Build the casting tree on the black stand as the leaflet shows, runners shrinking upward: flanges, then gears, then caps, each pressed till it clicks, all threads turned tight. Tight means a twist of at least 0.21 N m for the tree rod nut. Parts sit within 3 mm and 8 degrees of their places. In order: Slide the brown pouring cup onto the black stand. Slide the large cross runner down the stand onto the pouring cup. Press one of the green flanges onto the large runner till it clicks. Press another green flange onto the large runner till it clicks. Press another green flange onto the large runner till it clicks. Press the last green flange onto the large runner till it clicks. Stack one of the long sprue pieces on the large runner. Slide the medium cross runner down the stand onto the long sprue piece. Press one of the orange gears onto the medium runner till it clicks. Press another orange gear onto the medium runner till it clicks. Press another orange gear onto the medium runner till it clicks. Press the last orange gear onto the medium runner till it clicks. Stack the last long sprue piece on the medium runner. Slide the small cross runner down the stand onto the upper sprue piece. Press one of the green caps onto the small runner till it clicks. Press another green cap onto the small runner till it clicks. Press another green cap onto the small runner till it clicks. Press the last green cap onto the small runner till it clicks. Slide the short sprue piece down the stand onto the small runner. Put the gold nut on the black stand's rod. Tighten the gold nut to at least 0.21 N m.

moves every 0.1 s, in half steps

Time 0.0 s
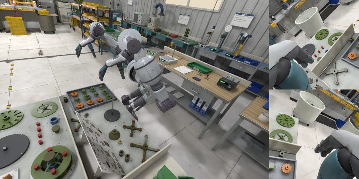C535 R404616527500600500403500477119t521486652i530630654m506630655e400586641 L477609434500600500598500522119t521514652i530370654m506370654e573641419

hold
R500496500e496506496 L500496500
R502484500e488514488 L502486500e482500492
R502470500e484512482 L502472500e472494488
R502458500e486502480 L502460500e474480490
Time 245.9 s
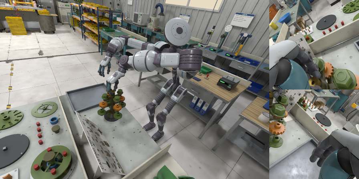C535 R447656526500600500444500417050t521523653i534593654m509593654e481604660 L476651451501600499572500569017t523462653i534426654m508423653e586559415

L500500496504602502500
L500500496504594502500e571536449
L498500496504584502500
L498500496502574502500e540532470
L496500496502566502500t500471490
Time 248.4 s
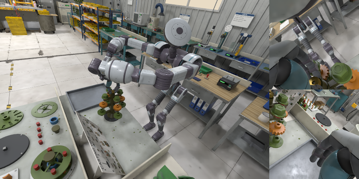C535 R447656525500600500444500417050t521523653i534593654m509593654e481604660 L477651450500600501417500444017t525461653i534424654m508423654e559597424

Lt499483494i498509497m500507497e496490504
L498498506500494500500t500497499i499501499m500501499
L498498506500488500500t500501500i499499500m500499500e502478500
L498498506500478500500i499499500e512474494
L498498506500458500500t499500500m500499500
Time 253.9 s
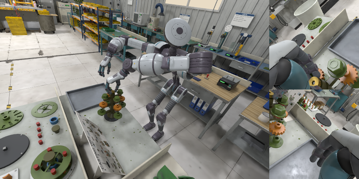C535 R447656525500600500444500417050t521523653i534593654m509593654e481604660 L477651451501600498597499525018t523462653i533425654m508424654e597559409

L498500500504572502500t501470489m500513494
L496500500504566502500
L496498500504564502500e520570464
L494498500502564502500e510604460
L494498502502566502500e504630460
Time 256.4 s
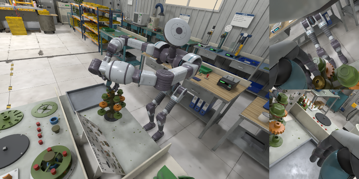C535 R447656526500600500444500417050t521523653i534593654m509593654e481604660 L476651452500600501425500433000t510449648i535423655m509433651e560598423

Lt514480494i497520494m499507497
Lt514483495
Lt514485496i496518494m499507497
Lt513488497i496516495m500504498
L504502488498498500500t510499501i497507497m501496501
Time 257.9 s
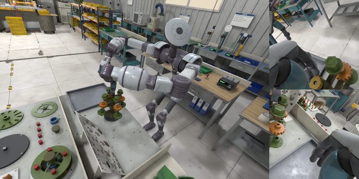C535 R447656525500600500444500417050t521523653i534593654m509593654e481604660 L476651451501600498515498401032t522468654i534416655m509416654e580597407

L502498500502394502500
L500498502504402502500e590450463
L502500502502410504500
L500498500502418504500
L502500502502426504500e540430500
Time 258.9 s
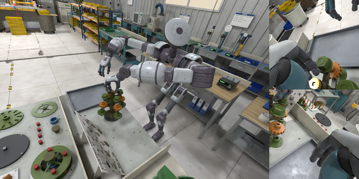C535 R447656525500600500444500417050t521523653i534593654m509593654e481604660 L476651451500600500593500464032t521468654i534416655m509416654e603574401

hold
Lt500499499
hold
L500500502
L500500502
hold
Lt500499501
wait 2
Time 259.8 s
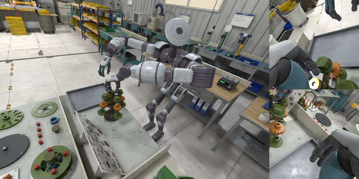C535 R447656525500600500444500417050t521523653i534593654m509593654e481604660 L476651451500600500593500464032t521468654i534416655m509416654e603574401

L500498500t500501500i500503500m500503500
Lt500500499i500506500m500507500
L502498498i500509500m500510500
L502500496500502500500t500495499i500501500m500500499
L502500496500516500500t501485497i499503498m500502498e498516496
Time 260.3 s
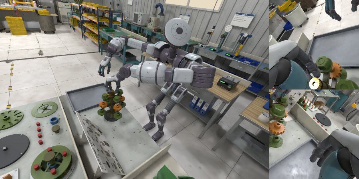C535 R447656525500600500444500417050t521523653i534593654m509593654e481604660 L476651451500600500593500464024t521468653i534423655m509423655e603574401

L500500498500530500500t502474494i498507497m499507496
L500500498500540500500t503471491i498511496m499511496
L498500500500542500500t503470490i498512496m499512495
L496500500502542500500t501472490i499513496e478544498
L496498502502542500500t499471489i498515495m500511495
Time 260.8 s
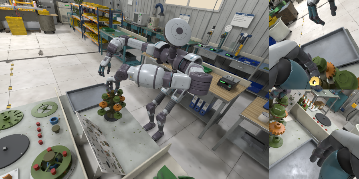C535 R447656525500600500444500417050t521523653i534593654m509593654e481604660 L477651450500600500578500437018t526461653i533422654m508424653e601584399

L498498502500542500500
L498498502500544500500t496472490
L498498504500544500500e466526510
L498498504500544500500t493473490
L498496504500544500500
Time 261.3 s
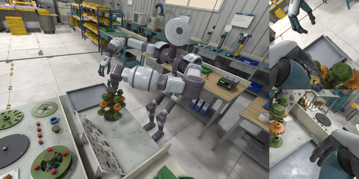C535 R447656525500600500444500417050t521523653i534593654m509593654e481604660 L477651450500600499551500414016t531460653i533422654m507425653e594591400

L498498504500544500500t489473490
L496498502500544500500e460518518
L496498502500544500500t487473490
L496498502500544500500e452506525
L498498504500544498500
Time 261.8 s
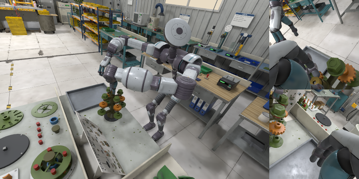C535 R447656525500600500444500417050t521523653i534593654m509593654e481604660 L477651450499600500517500401017t528461653i533423654m508425653e585596404

L498498504500544498500t488472489i499514496m501510496
L500500504500546500500
L498500506500546500500t487472489e452502531
L500500506498544498500
L500500506498544498500
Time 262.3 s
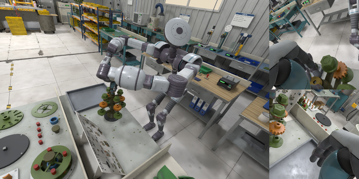C535 R447656525500600500444500417050t521523653i534593654m509593654e481604660 L476651450499600501481500402017t522461653i535422654m508425653e575598410

L502500506498546498500
L504500502498546500500t504475491i497514495m500506497e460496530
L506500498498542500500t512481494i496519494m500507498
L504502494498526498500t516486496i497515495m499507498
Lm499509497
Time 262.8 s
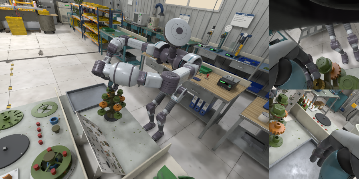C535 R447656526500600500444500417050t521523653i534593654m509593654e481604660 L476650452499600501449500414000t510443646i534427654m509429652e567598417

L500506490498502498500m499510496
Lt513489497i498512496m499510496
Lt513493499i498511497m499509497
Lt511495500i498509498m499507498
L502506488t508508503i499500499m500498499
Lt505522505i500489500m501488501
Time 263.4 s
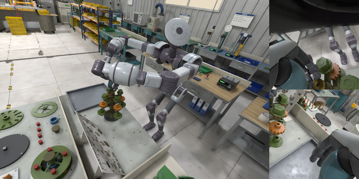C535 R447656526500600500444500417050t521523653i534593654m509593654e481604660 L476650452499600500448500414000t510443647i534427655m508428654e566597417

Lt504527505i501486500m500487500
L502506488t506530506i500486500m500487501
Lt510527505i500493501
L498492498t513516502i499498500
L498464502t506502501
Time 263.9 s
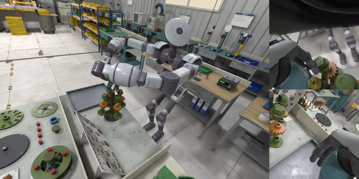C535 R447656525500600500444500417050t521523653i534593654m509593654e481604660 L477650450500600500449500414045t521478653i534412655m509413654e566598417

L510440498t501494500i500501500e506468498
L528432486e524462486
L552444469e546470467
L573466455e567482451
L585484447e585496443
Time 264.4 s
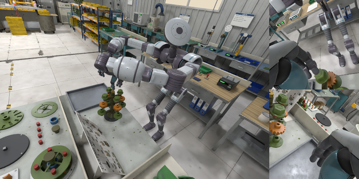C535 R447656526500600500444500417050t521523653i534593654m509593654e481604660 L485637446500600499449499414039t522472653i534413655m509412654e575591412

L589486445e589494445
L589486449e585498451
L587488451e583498457
L577488455e574498465
L564492463
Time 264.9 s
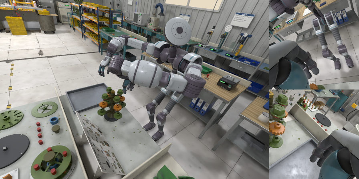C535 R447655525500600500444500417050t521523653i534593654m509593654e481603660 L507633434499600500449499414039t522472653i534413655m509412654e597589400

L542498475
L518496490
hold
hold
hold
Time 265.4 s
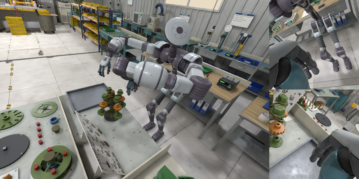C535 R447656525500600500444500417050t521523653i534593654m509593654e481603660 L512633431500600500449500414039t522472653i534413655m509412654e602590397

hold
hold
L502502498
L502502496
hold
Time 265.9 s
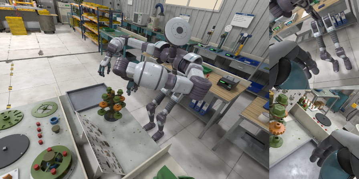C535 R447656525500600500444500417050t521523653i534593654m509593654e481603660 L513633430500600500449500414039t522472653i534413655m509412654e602590397

hold
hold
hold
hold
hold
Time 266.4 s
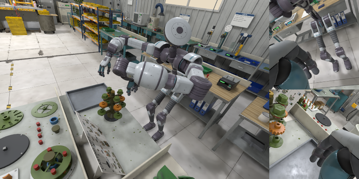C535 R447656525500600500444500417050t521523653i534593654m509593654e481603660 L513633430500600500449500414039t522472653i534413655m509412654e602590397

hold
hold
hold
hold
hold
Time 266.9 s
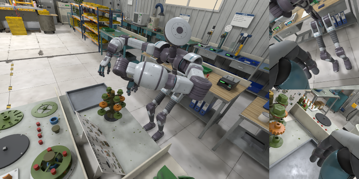C535 R447656525500600500444500417050t521523653i534593654m509593654e481603660 L513633430500600500449500414039t522472653i534413655m509412654e602590397

done
